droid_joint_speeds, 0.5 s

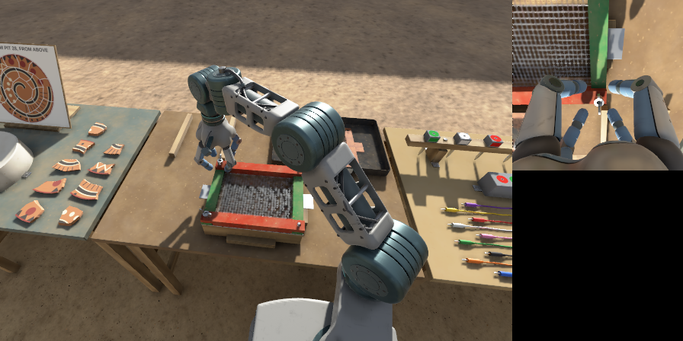R joints 10 -63 44 58 1 78 5, 522 368 111, 0 0 -100, 68 73 0, 59, tips 0 -39 157, 39 0 157, 0 39 158, -39 0 157. Torso joints 522. Base. Head 9 50. Camera 16 176 690, 64 10 -77, 16 -99 0

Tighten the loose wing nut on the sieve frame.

[0.35, -0.33, -0.24, 0.40, -0.02, -0.16, -0.13, 0.63, 0.000, 0.000, 0.000, 0.000, 0.000, 0.000, 0.000, 0.000, 0.000, 0.000, 0.000, 0.000, 0.000, 0.000, 0.000, 0.000, 0.00, 0.00]
